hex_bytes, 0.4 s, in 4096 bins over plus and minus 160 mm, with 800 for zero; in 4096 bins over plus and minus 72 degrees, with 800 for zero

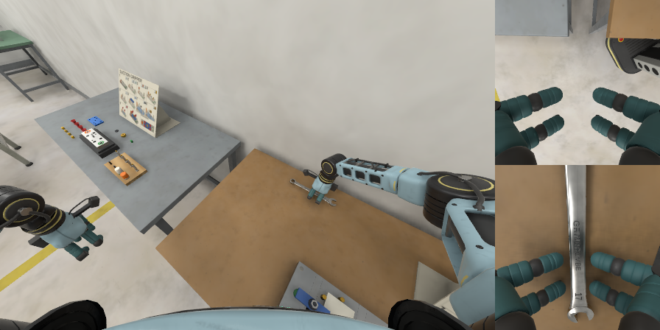R 315 674 387, 1 100 1, 59 -1 81, 26, tips 19 -21 109, 19 21 109, -19 21 108, -19 -21 108. L -449 507 142, -1 100 0, 82 1 -58, 29, tips 19 23 109, 19 -23 109, -19 -23 109, -19 23 109. Base. Head 0 50. Camera 669, 0 76 64, 100 0 0

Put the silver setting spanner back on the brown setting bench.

804802695800800800C158008008008008008008007F980D80080280C800800800800800800BC4800800800800800800800800800800800800800800800800800
